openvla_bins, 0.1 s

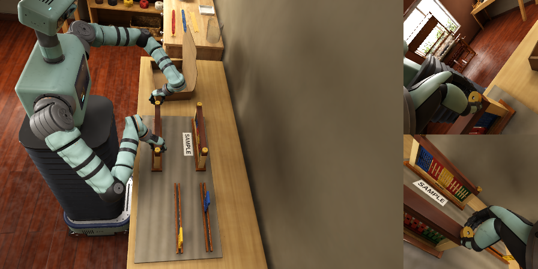R -210 70 1288, -14 60 78, 99 15 6, 19, tips 11 23 104, 20 54 104, 5 56 105. L -239 -173 1473, -15 61 78, 99 15 7, 20, tips 13 -23 105, 20 -56 105, 5 -56 105. Base. Camera 2058, 14 -61 -78

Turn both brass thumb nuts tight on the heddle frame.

128 128 128 128 128 128 18 126 122 130 128 130 128 128 131 129 128 128 128 128 128 128 21 129 133 129 128 125 128 128 126 129 128 128 128
